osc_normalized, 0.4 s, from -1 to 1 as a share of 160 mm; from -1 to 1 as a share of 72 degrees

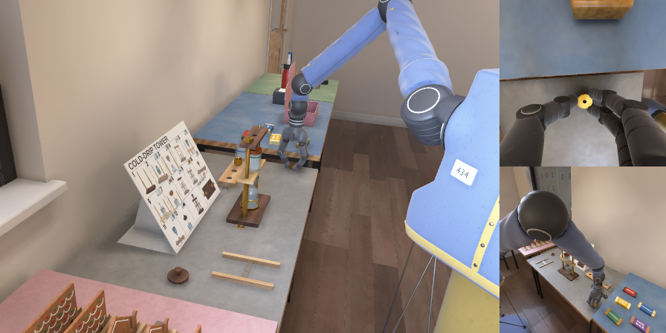R 53 -885 23, 0 0 -100, -65 76 0, 15, tips 0 -19 176, 15 19 178, -15 18 178. Base. Camera 1035 493 744, -45 -80 -40, -88 47 6

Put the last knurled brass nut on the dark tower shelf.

[0.048, 0.037, 0.228, 0.000, 0.000, 0.049, 0.99, 0.000, 0.000, 0.000, 0.000, 0.000, 0.000, 0.000, 0.000, 0.000, 0.000, 0.000, 0.000]
